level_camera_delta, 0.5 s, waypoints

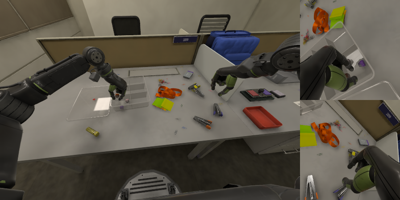R 291 283 332, 0 100 0, -27 0 96, 14, tips 15 27 124, 15 67 125, 6 44 74, -10 40 66, -21 39 60. L -175 377 381, -30 95 -6, -93 -31 -18, 7, tips 15 -30 124, 16 -59 126, 6 -45 62, -10 -42 56, -22 -42 51. Base. Head -6 46. Camera 444, 0 72 70, 100 0 0

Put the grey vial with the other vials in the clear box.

R500500500500500500499t500500500i500499500m500499500r500500499l500500500 L500518500500500504493t502487496i502513496m500500500r500500500l501501500 B500500500 E500500
